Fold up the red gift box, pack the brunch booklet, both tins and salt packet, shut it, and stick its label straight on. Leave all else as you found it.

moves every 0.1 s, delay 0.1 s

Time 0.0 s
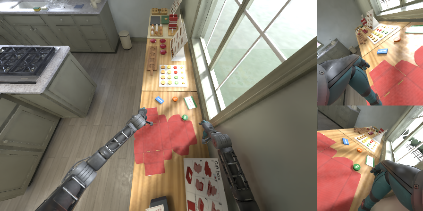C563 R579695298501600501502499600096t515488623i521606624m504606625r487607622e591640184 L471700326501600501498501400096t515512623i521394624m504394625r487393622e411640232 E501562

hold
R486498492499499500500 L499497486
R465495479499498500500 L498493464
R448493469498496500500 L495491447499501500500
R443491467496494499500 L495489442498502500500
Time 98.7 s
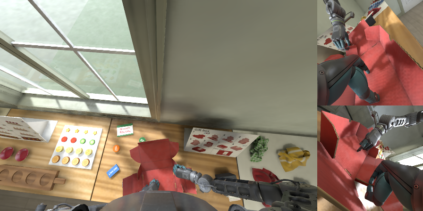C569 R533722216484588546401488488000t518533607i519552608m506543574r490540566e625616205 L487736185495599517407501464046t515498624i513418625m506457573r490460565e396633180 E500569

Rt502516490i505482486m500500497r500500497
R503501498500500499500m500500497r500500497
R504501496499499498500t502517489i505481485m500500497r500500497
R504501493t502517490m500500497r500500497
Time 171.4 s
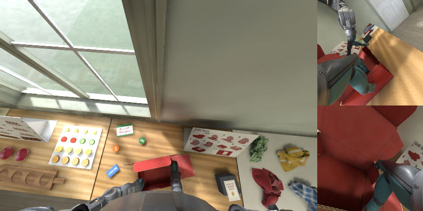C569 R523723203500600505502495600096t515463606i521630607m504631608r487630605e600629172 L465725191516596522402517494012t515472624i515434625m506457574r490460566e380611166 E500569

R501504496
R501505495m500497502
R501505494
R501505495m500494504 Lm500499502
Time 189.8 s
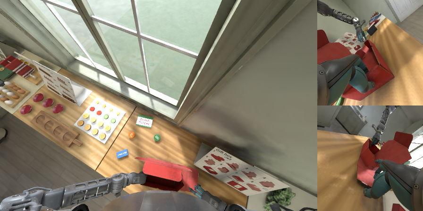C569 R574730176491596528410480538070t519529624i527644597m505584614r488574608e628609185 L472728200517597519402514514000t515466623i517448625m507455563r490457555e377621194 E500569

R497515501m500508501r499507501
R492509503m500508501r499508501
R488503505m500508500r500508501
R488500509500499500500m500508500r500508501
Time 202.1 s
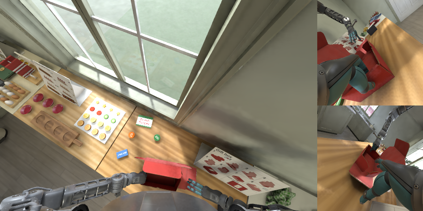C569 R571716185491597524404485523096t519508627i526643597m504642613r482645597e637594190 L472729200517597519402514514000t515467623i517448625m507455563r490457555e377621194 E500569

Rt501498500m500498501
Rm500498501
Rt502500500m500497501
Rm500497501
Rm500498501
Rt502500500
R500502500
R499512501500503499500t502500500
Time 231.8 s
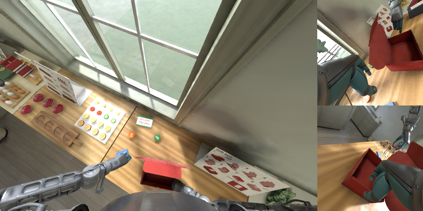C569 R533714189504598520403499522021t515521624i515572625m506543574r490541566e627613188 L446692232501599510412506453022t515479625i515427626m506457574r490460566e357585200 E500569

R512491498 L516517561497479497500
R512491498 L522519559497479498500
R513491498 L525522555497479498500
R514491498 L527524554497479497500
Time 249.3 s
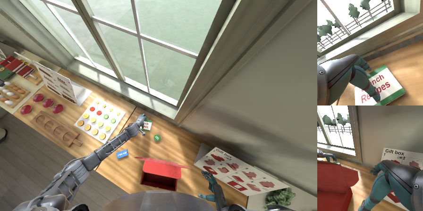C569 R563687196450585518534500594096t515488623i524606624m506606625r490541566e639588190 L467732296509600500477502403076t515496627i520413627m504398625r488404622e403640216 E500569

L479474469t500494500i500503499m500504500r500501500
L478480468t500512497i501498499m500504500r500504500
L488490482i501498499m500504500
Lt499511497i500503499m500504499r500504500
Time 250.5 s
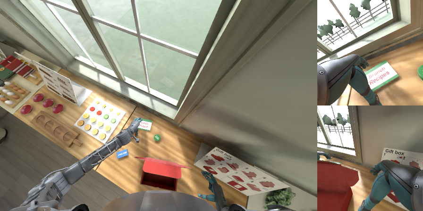C569 R563687196450585518534500594096t515488623i524606624m506606625r490541566e639588190 L459722284509600500478502402096t515519619i521388620m504388622r488391619e389633205 E500569

Lt500501499r500496498
hold
hold
L503488506
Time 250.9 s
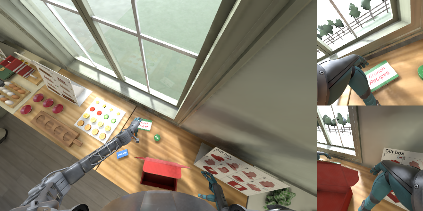C569 R563687196450585518534500594096t515488623i524606624m506606625r490541566e639588190 L459722284509600500478502402096t515520618i521386619m504385620r488385616e389633205 E500569

L507478513
L515483520
L521496522
L518512519
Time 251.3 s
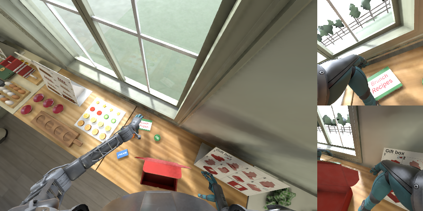C569 R563687196450585518534500594096t515488623i524606624m506606625r490541566e639588190 L464716290509600500478502403096t515521618i521386619m504385620r488385616e390633209 E500569

L508522512
L502517505
L501507501
hold
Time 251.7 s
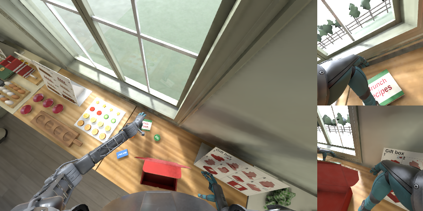C569 R563687196450585518534500594096t515488623i524606624m506606625r490541566e639588190 L467722295509600500478502403096t515521618i521386619m504385620r488385616e397638213 E500569

hold
L500512500
L499524499500501500500
L500527498
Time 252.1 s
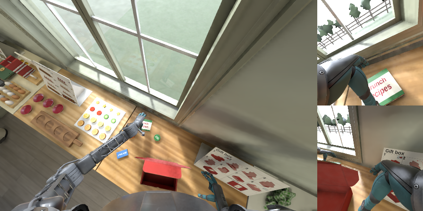C569 R563687196450585518534500594096t515488623i524606624m506606625r490541566e639588190 L467726295509600500478502403096t515521618i521386619m504385620r488385616e398638213 E500569

L500524499
L500520500
L500516500
L500513500
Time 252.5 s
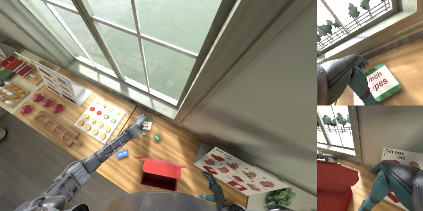C569 R563687196450585518534500594096t515488623i524606624m506606625r490541566e639588190 L467736295509600500477502403096t515521618i521386619m504385620r488385616e404641214 E500569

L500511500e505502504
L500507500
hold
hold
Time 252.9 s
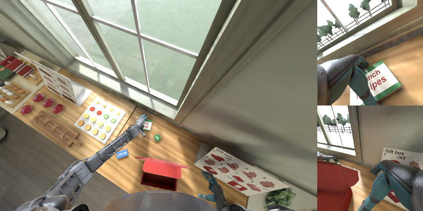C569 R563687196450585518534500594096t515488623i524606624m506606625r490541566e639588190 L467739295509600501477503403096t515521618i521386619m505385619r488385616e406642214 E500569

Li500499500m499499500
Lt500496502i500502501m499500500r500504503
L499500499t500490504i500505502m499502501
L499499499t500484505i500508503m500504502
L499499500t500485504
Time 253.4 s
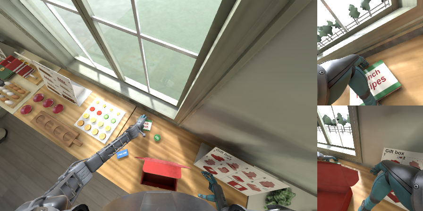C569 R563686196450585518534500594096t515488623i524606624m506606625r490541566e639588190 L467739295509600500477502403096t515519619i521388620m504384619r488387619e406642214 E500569

L500500500t500488503i500504501m500503501r500501500
Lt500490503i500503501m500503501r500502501
Lt500491502
Lt500491502i500502501m500503501r500502501
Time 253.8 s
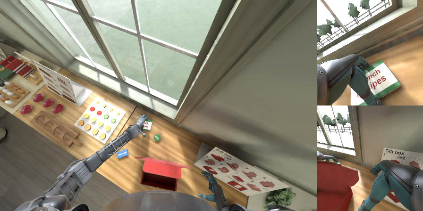C569 R563686196450585518534500594096t515488623i524606624m506606625r490541566e639588190 L467739295509600499477501403096t515510622i521394622m504389621r488389620e405641215 E500569

Lt500490502i500502501m500503501r500502501
Li500503501
Lm500503501
Lt501486504i500507503m500507503r500506501
Lt501485504
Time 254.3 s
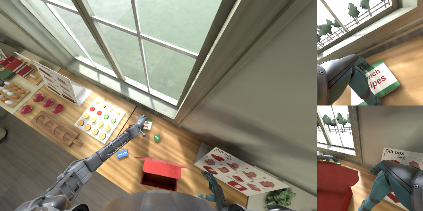C569 R563687196450585518534500594096t515488623i524606624m506606625r490541566e639588190 L467738295509600499477501403096t515508623i521396623m504390622r488392621e405641215 E500569

Li500507503m500506503
L499502498t500486503i500508503r500503501
L499497497m500505502
L499490497t500482503i499513503m500508501
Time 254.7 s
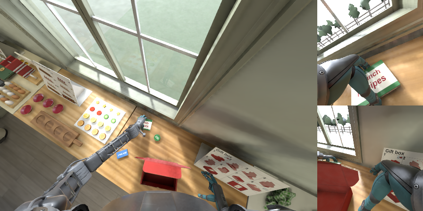C569 R563687196450585518534500594096t515488623i524606624m506606625r490541566e639588190 L467738295509600500477502403096t515507624i521396625m504393624r488396622e405641215 E500569

L497482495
L493476492
L488472481
L482472470500499500500
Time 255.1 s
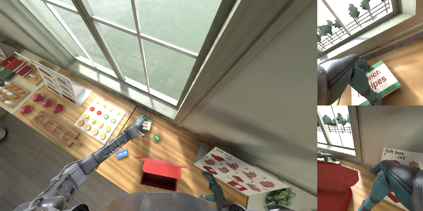C569 R563686196450585518534500594096t515488623i524606624m506606625r490541566e639588190 L466731293509600500477502403095t515507624i521397625m504397625r488397622e400639212 E500569

L474475459
L469478451e462471465
L468482445t500481503m500503500e464466463
L469486442500499500500e470464462
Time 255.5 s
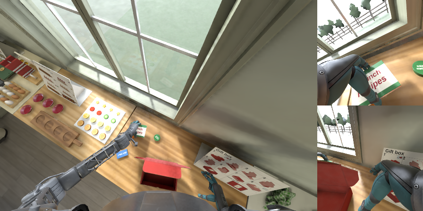C569 R563686196450585518534500594096t515488623i524606624m506606625r490541566e639588190 L455720276509600500478502402095t515507624i521397625m504397625r488397622e385630198 E500569

L471489440
L473491439
L478492437
L485492435500499500500
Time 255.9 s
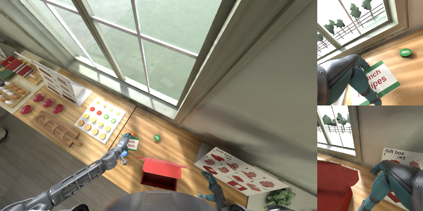C569 R563687196450585518534500594096t515488623i524606624m506606625r490541566e639588190 L442715250509600500479502402095t515507625i521397625m504396625r488397622e373614182 E500569

L496493434e501472461
L509493435e501479475
L527493444e502494490
L542494453500499500500e506510499
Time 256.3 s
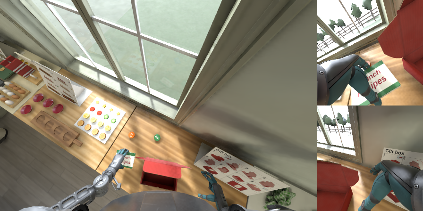C569 R563687196450585518534500594096t515488623i524606624m506606625r490541566e639588190 L440711222509600500480502402095t515507625i521397625m504396625r488397622e372601166 E500569

L554496465e518523493
L561498474e533529480
L565500482499500500500t499481503r500503501e544531474
L567501487e549531476
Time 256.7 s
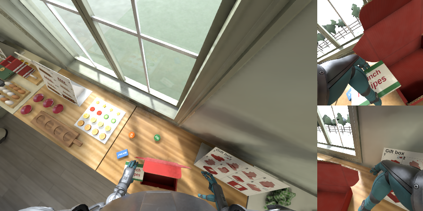C569 R563687196450585518534500594096t515488623i524606624m506606625r490541566e639588190 L462709206509600501481503402095t515507625i521397625m504396625r488397622e380609162 E500569

L566503492e553530481
L565506494500499500500e555528486
L557511496
L546514498
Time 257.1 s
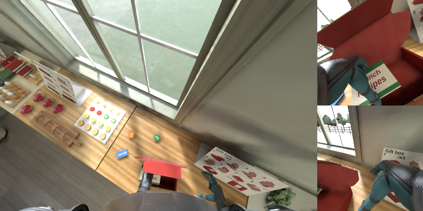C569 R563687196450585518534500594096t515488623i524606624m506606625r490541566e639588190 L490711202508600500482502402095t514507625i521397625m504396625r487397622e403622153 E500569

L526509499
L508503500
hold
L499500500
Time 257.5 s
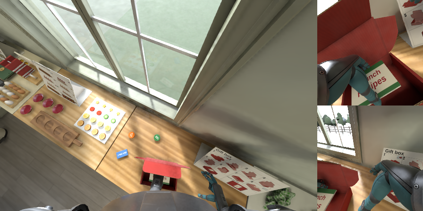C569 R565686200450585518534500594096t515488623i524606624m506606625r490541566e641587194 L505714206508600501482502402095t514507625i521397625m504396625r487397622e417627157 E500569

hold
hold
L499514500
L499528500
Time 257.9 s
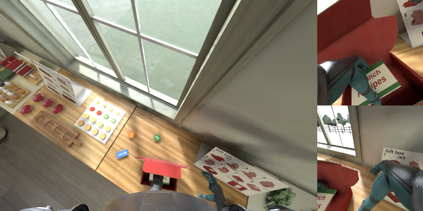C569 R563687196450585518534500594096t515488623i524606624m506606625r490541566e639588190 L503715201509600500482502402095t514507625i521397625m504396625r487397622e415628152 E500569

L500534501
L500533500
L499530500
L499526500
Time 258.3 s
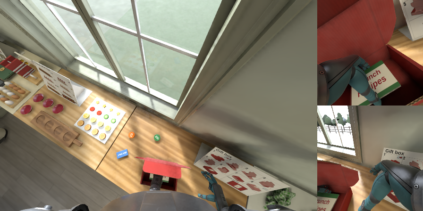C569 R563687196450585518534500594096t515488623i524606624m506606625r490541566e639588190 L503728201509600501483502402095t514507625i521397625m504396625r487397622e419632156 E500569

L500520500
L500513500
L500506500
hold
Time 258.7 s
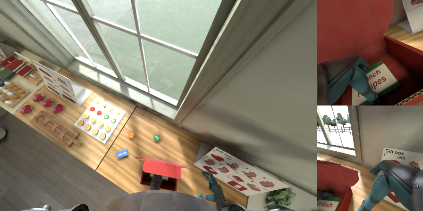C569 R563687196450585518534500594096t515488623i524606624m506606625r490541566e639588190 L503737201509600500482502402096t514507624i521397625m504396625r487397622e423635160 E500569

L499502500500499500500
hold
Lt501482503i500511503r501504501
Lt501486502i500508502m500502500r500503501
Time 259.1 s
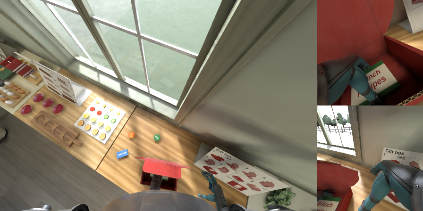C569 R563687196450585518534500594096t515488623i524606624m506606625r490541566e639588190 L503737201509600500483502401096t514507624i521397625m504396625r487397622e423635160 E500569

Lt500495501i500503501m500501500r500501500
Lt500501500i500499500m500499500r500499500
Lt500503499i500497499m500497500r500497499
Lt500504498i500496498m500494499r500495498
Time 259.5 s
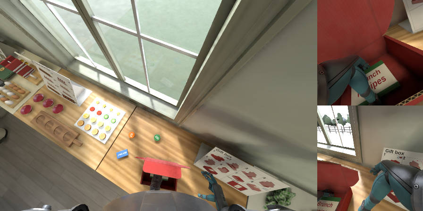C569 R563687196450585518534500594096t515488623i524606624m506606625r490541566e639588190 L503737201509600500483502401096t514509624i521395625m504396624r488396622e423635160 E500569

Lt501510496i500489495m500491497r500491496
Lt501507497i500489494m500491497r500495498
Li500491495m500496498
L500499500i500497498m500501500
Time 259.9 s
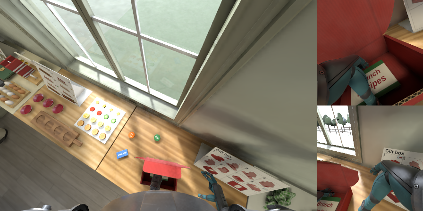C569 R563687196450585518534500594096t515488623i524606624m506606625r490541566e639588190 L503738201509600500483502401096t515517620i521388622m504386621r487388619e423635160 E500569

L500492500m500502501
L500484499m500502501
L497473498497500501500
L492463498494500501500e479485487
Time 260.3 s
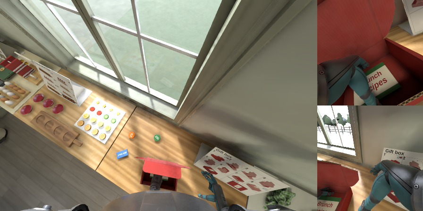C569 R563687196450585518534500594096t515488623i524606624m506606625r490541566e639588190 L503733201509600500483501401096t515517620i521390622m504388622r487389619e422634158 E500569

L480456496491500501500e468480488
L468454493490501502500e459476490
L456460492491504502500
L448468494491508501500
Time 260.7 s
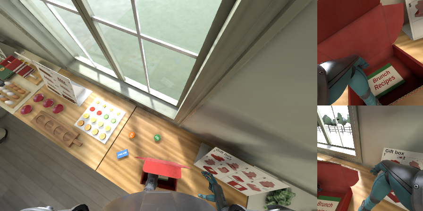C569 R563687196450585518534500594096t515488623i524606624m506606625r490541566e639588190 L492714198507599486482488402096t515517620i521390622m504389622r487389619e409626153 E500569

L441477500491509501500
L438485506493510501500e437468535
L438493514494510500500e441468546
L440499523495510500500e449469551
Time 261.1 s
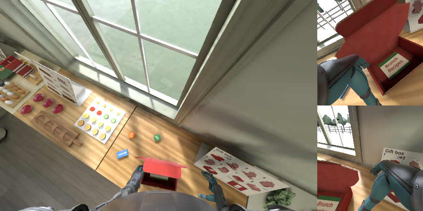C569 R563686196450585518534500594096t515488623i524606624m506606625r490541566e639588190 L467705198503597474469476408096t515517620i521390623m504389622r487389619e383612162 E500569

L448505535496510499500
L459510546497510499500
L475514555499509499500
L492515559500509498500
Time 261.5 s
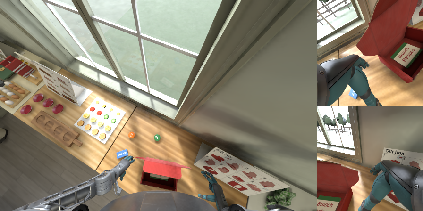C569 R563686196450585518534500594096t515488623i524606624m506606625r490541566e639588190 L446707215499595469455472415096t515517620i521390623m504389622r487389619e365601183 E500569

L510514559502510498500
L524513557504510498500
L536512551505510498500
L543511547506510498500
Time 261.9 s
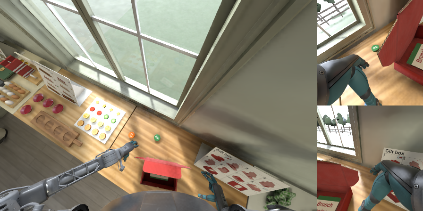C569 R563686196450585518534500594096t515488623i524606624m506606625r490541566e639588190 L452714240498596473442477422096t515517620i521390623m504389622r487389619e369612195 E500569

L549510541508510498500
L553508536509509497500e536534522
L556508530510508498500
L557508526510506498500
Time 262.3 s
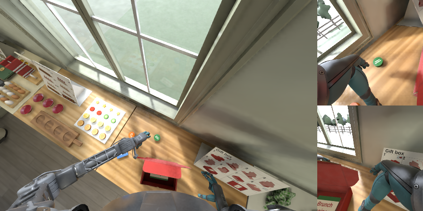C569 R563686196450585518534500594096t515488623i524606624m506606625r490541566e639588190 L473718258498599485430488429096t515517620i521390623m504389622r487389619e383629205 E500569

L556511518510503498500
L550512513510501498500
L530508505
L510502501502500500500
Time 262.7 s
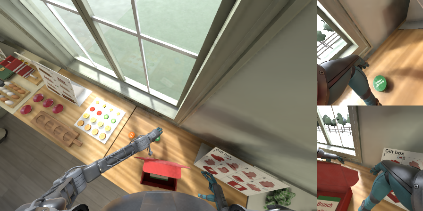C569 R563687196450585518534500594096t515488623i524606624m506606625r490541566e639588190 L496722266500600499427500432096t515517620i521390623m504389622r487389619e403641208 E500569

hold
L499500500
Li501497498
Lt500499500i501498499r500501500
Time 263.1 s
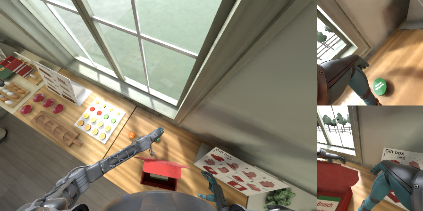C569 R563687196450585518534500594096t515488623i524606624m506606625r490541566e639588190 L497723266500600500427500432096t515517620i521390623m504389622r487389619e405642208 E500569

Lt500498501i502501500m501502501r500520502
Lt500496502i502502501m501503502r500552490
Lt500496503i502502501m502504503r502566461
Lm501503502r503544450
Lr502517464
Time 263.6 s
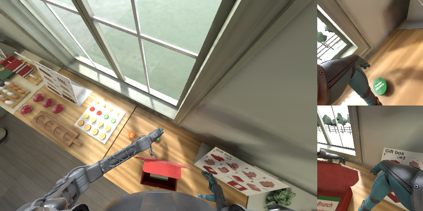C569 R563687196450585518534500594096t515488623i524606624m506606625r490541566e639588190 L497723266500600500427500432096t515514622i523394624m505391624r488444607e405642208 E500569

hold
Lr500501493
L500502500t500495501i500505501m500507500r500500495
L499512500t500488501i500512501m500513500
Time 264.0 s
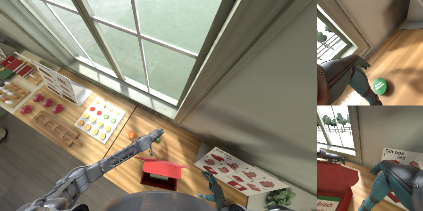C569 R563687196450585518534500594096t515488623i524606624m506606625r490541566e639588190 L497723266500600500427500432096t515512623i524394624m506393625r490460570e405642208 E500569

L499522500t500488501i500506500m500512500
L500525500t500496501i500504500m500505500
L500523500i500502500m500502500
L499518500i500503500
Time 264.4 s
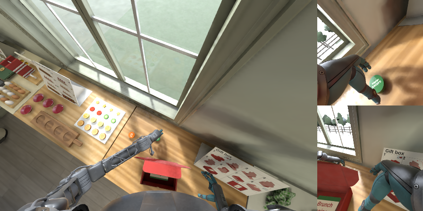C569 R563687196450585518534500594096t515488623i524606624m506606625r490541566e639588190 L497730266500600500427500432082t515501625i523404625m506406625r490460566e408643208 E500569

L500514500
L500512500t500499499
L500511500t500498499
L499507500t500497500
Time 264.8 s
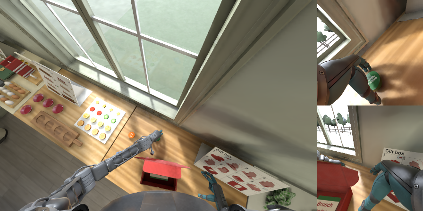C569 R563687196450585518534500594096t515488623i524606624m506606625r490541566e639588190 L497737266500600500427500432081t515503625i523407625m506406625r490460566e411644208 E500569

Lt500497500i500502500m500501500
Lt500499500i501500500m500498501
Lt500499500
Lt500495500i500506500m500505501
L498502498i500506500
L498500498t500495500i500506500
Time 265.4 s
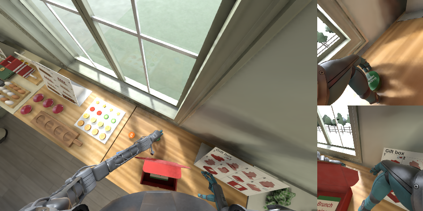C569 R563687196450585518534500594096t515488623i524606624m506606625r490541566e639588190 L497738266501600501427501432076t515500624i524408625m506408624r490460566e412645208 E500569

L498500498t500495500i500505500m500505500
Lt500495500i500506500m500505500
Lt500495500i500505500m500505500
Lt500495500i500505500m500505500
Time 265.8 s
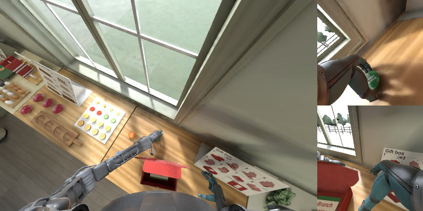C569 R563687196450585518534500594096t515488623i524606624m506606625r490541566e639588190 L497738266500600500427500432063t515493624i524416625m506413625r490460566e412645208 E500569

Lt500496500i500505500m500505500
Lt500496500i500505500m500505500
Lt500496500i500505500m500505500
Lt500501500i499500500m500505500
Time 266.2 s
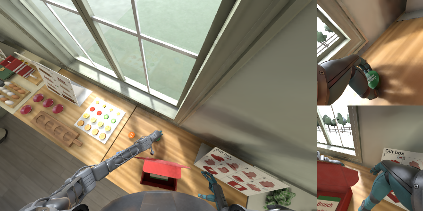C569 R563687196450585518534500594096t515488623i524606624m506606625r490541566e639588190 L497738266500600500427500432053t515488624i524420625m506419625r490460566e412645208 E500569

Lt500501500m500505500
Lt500497500i500502500m501500500
Lt500490500i500504500m500501500r500499498
L499500500t501484498i500507499m500503499r500500497
